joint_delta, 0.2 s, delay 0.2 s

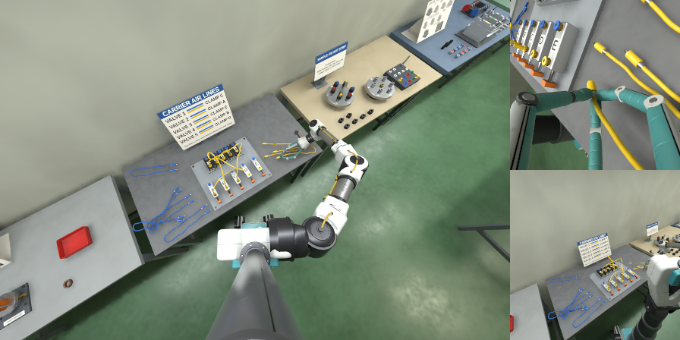R joints 70 45 -93 61 139 -76 72, 547 -213 54, -24 75 -62, 19 -59 -78, 2, tips 0 -10 199, 5 4 199, -4 4 199. Torso joints 501. Base. Head -2 69. Camera 34 -12 1140, 36 -1 -93, -4 -100 0

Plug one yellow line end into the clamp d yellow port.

R611543444688415538633517t500518493i477486489m522486488
